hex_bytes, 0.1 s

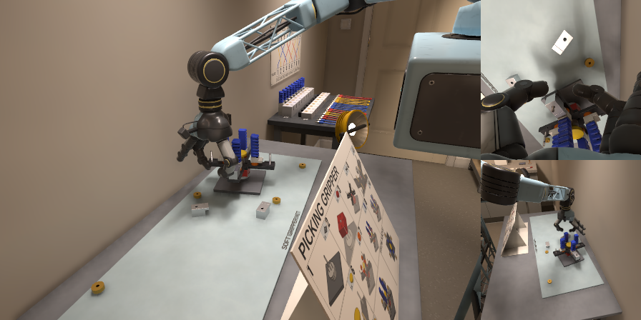R -87 382 742, -1 100 -1, -69 0 72, 38, tips 0 -32 158, 30 124 157, 0 29 160, -30 124 157. Camera 505, -2 43 90, 100 4 0

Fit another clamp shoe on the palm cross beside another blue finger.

8BA7ED8738147FD9B8BF6800800800800800800800800800800800800
